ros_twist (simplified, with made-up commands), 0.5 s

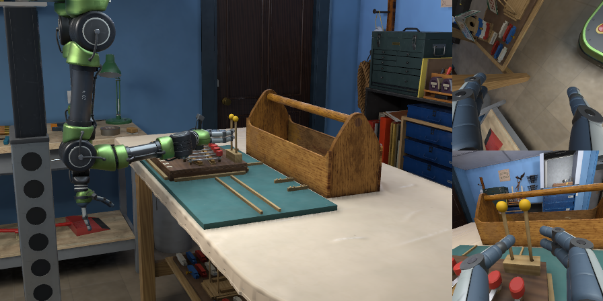R 566 -91 1120, 98 17 1, 17 -98 1, 40, tips 0 -29 145, 12 28 147, -12 28 147. L 161 451 664, 54 2 -84, -74 -47 -49, 126, tips 0 75 145, 12 -74 147, -12 -74 147. Base. Camera -150 -1919 1528, 35 91 -23, 93 -36 0

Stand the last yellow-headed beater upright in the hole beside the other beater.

right_twist: {linear: {x: -0.104, y: -0.018, z: 0.066}, angular: {x: 0.00, y: 0.00, z: 0.00}}
right_gripper: {position: 0.050}
right_thumb: {thumb_x: 0.000, thumb_y: 0.000, thumb_z: 0.000}
right_index: {index_x: 0.000, index_y: 0.000, index_z: 0.000}
right_middle: {middle_x: 0.000, middle_y: 0.000, middle_z: 0.000}
left_twist: {linear: {x: -0.001, y: 0.000, z: 0.000}, angular: {x: 0.00, y: 0.00, z: 0.00}}
left_gripper: {position: 0.126}
left_thumb: {thumb_x: 0.000, thumb_y: 0.000, thumb_z: 0.000}
left_index: {index_x: 0.000, index_y: 0.000, index_z: 0.000}
left_middle: {middle_x: 0.000, middle_y: 0.000, middle_z: 0.000}
cmd_vel: {linear: {x: 0.000, y: 0.000}, angular: {z: 0.000}}
